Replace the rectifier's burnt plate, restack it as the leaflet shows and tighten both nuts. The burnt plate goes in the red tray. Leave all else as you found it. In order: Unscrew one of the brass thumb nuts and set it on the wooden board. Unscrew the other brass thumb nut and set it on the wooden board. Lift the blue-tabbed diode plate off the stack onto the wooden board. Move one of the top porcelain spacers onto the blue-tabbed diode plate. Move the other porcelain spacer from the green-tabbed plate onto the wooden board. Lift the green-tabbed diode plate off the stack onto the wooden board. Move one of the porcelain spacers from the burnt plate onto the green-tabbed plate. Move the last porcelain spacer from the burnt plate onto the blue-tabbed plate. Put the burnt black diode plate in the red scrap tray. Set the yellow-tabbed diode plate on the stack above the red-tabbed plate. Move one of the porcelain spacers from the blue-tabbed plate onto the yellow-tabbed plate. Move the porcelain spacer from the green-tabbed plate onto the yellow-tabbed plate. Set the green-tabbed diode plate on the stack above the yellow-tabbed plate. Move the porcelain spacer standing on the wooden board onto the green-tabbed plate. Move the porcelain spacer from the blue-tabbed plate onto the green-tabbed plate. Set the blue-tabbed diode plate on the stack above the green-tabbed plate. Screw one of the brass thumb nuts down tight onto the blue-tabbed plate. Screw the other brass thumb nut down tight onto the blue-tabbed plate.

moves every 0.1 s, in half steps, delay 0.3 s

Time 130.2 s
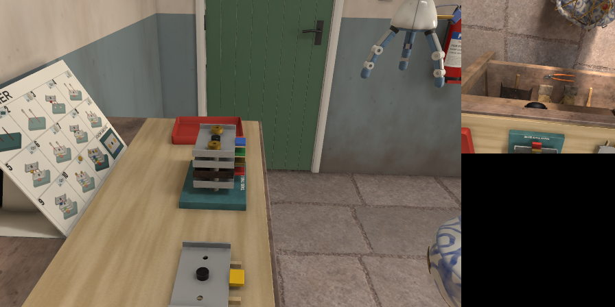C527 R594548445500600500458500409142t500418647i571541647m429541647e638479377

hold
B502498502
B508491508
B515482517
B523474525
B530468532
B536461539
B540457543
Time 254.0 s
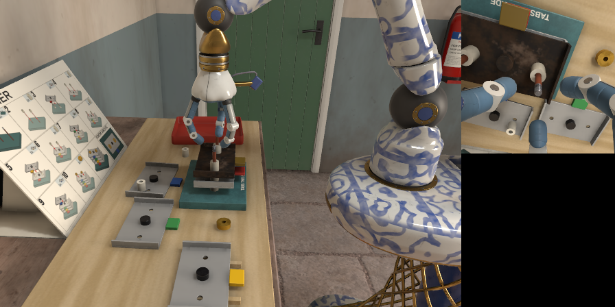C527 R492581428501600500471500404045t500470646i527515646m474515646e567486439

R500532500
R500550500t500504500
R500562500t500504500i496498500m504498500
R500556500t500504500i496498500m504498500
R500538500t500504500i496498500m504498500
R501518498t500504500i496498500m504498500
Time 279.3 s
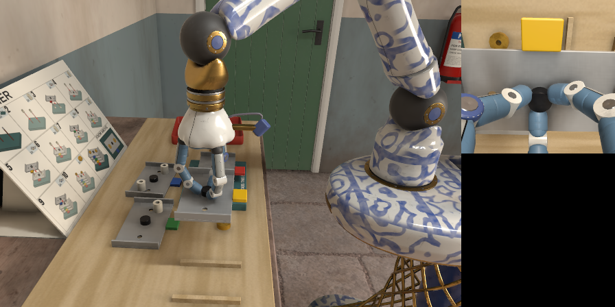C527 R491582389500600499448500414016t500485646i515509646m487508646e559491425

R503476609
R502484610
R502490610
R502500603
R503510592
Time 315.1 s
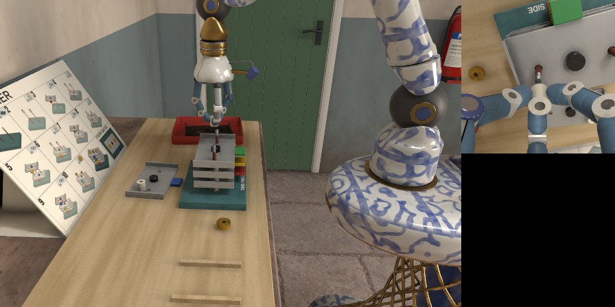C527 R491578451500600500428500431014t500485646i515508646m489506646e567487443

hold
R502500501
R504504501
R507506500
R510508500
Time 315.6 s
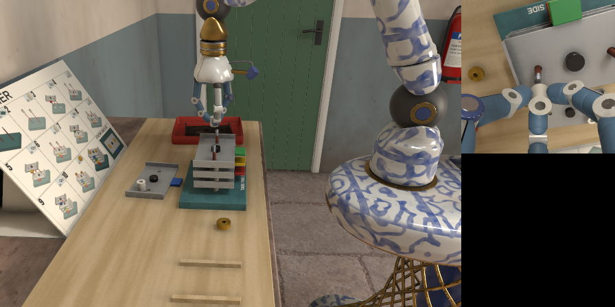C527 R491578451500600500428500431014t500485646i515508646m488507646e567487443

R510508500
R504508501
R500510500
R500512500
R500510500
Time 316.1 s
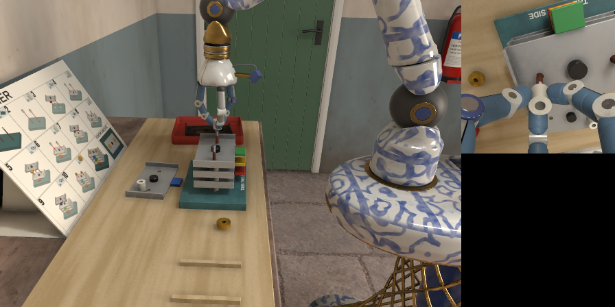C527 R493580451500600500428500431014t500485646i515508646m489507646e568486443

R500510500
R500512500
R500512500
R500510500
R500510500
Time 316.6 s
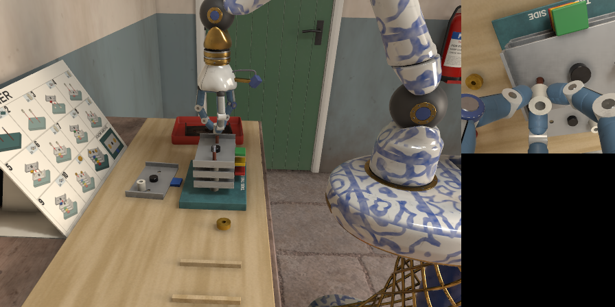C527 R493584451500600500428500431014t500485646i515508646m488507646e566487443

R500510500
R502512501i491495496m507498497
R502512501
R500510500
R500510500
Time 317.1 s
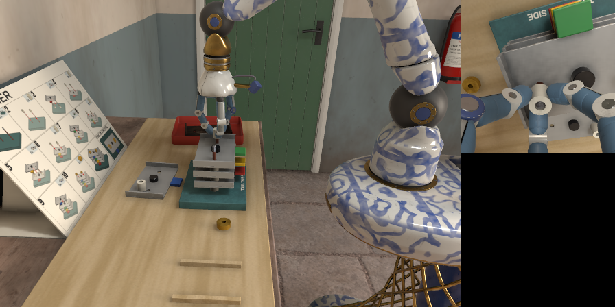C527 R493587451500600500428500431014t500486646i515509646m488507646e565487443

R500512500
R500510500
hold
hold
Rt501504498m506499497
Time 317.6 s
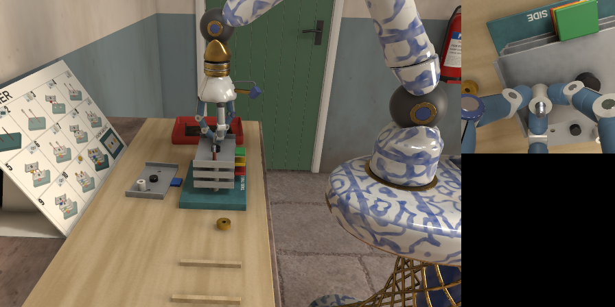C527 R493590451500600500428500431014t500486646i515509646m488507646e564488444

Rt500502499i496497498m503499499
Rt500499500i501500500m499500500
R500496500i501501500
R500482500t500498500i501501500m499501500
R498466499500498500500t500498500i502501500m498502500
R491452496500486500500t500496500i503502500m497502500
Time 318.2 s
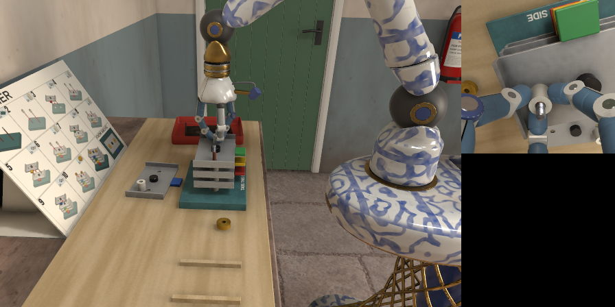C527 R493590451500600500428500431017t500484646i516510647m487507647e564488444

R480448491500474500500t500491500i508505500m490506500
R458468484500468500500t500491500i506503500
R438496474500466500500
R423524467500460500500i501500500
R418542464500456500500
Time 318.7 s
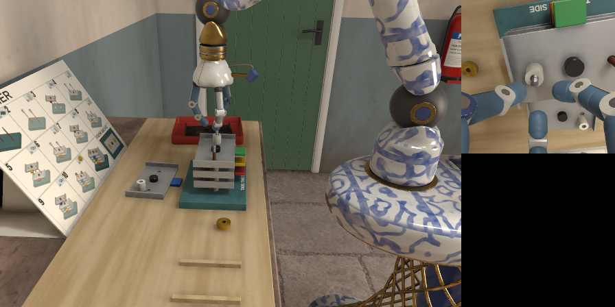C527 R488579449500600500440500420033t500476646i523513646m480512647e564488443

R420554465500454500500
R420562468499454502500
R425564468499454502500
R426566469501454503500
R433564471501458503500
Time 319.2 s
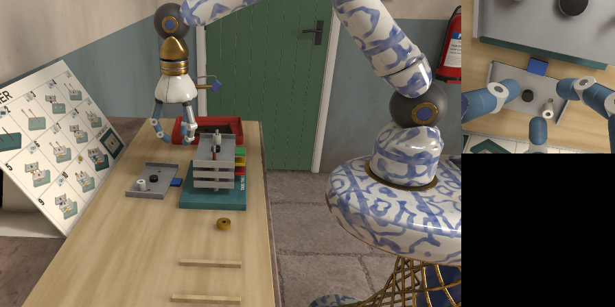C527 R467590440501600500476500403038t500473646i524513647m477513647e544502444

R440558474501462503500
R456544482501472503500
R473528489499482502500
R489512495499492502500
hold
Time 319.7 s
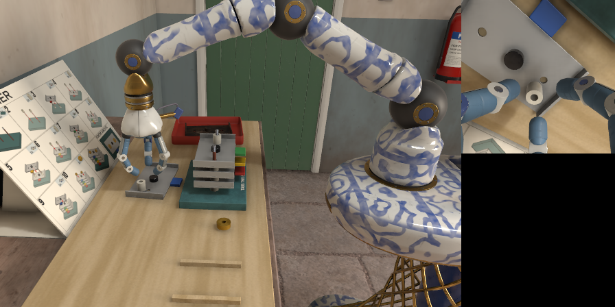C527 R450605433501600500512500401038t500473646i524513647m477514647e528522442

R500500500
hold
R500502500t500502500i498499500m503498500
R500512500t500504500i496498500m505497500
R500522500i496498500
R499526502t500504500i496498500m505497500
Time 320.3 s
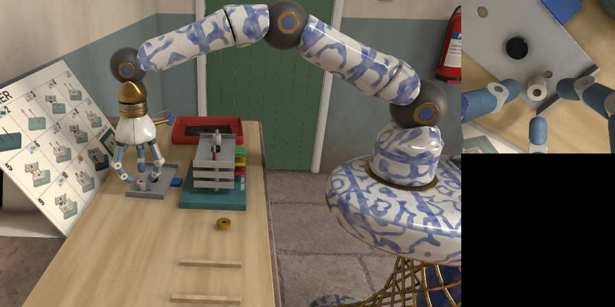C527 R449607432501600500516500401038t500473646i524513647m477513647e527524442

R500524500t500504500i496498500m505497500
R500514500t500504500i496498500m505497500
Rt500504500i496497500m505497500
Rt500504501i496497500m505497500
R502500501t500504501i496497500m505497500
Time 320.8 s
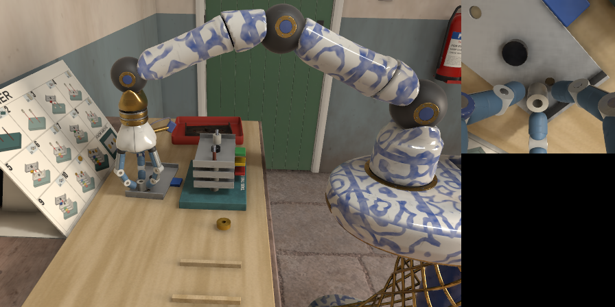C527 R449613432501600500516500401024t500479646i518511647m484509647e526526442

Rt500499500i495498500m501499499
Rt500503498i496498498m505497497
Rt500507496i492496495m509495494
Rt500510495i490494493m513493493
R500494500m512494494
